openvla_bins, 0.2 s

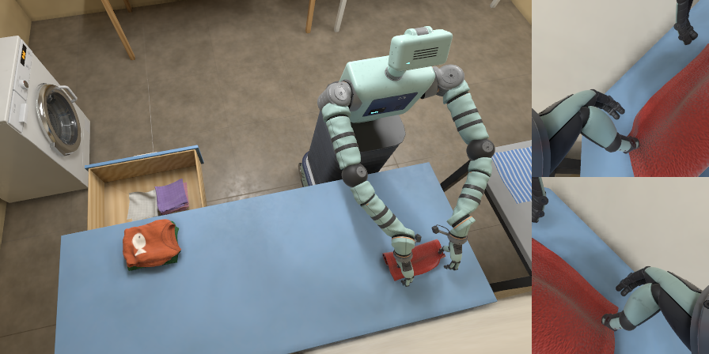R 540 383 1265, 7 45 89, 22 87 -45, 45, tips 13 11 104, 18 68 106, 4 68 105. L 720 333 1290, -6 48 88, -22 -86 45, 45, tips 12 -10 105, 18 -68 105, 3 -68 105. Base. Camera 2147, 0 -43 -90

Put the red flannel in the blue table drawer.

126 114 123 124 129 128 143 128 128 128 128 128 128 128 128 128 127 119 120 125 128 128 143 128 128 128 128 128 128 128 128 128 128 128 128
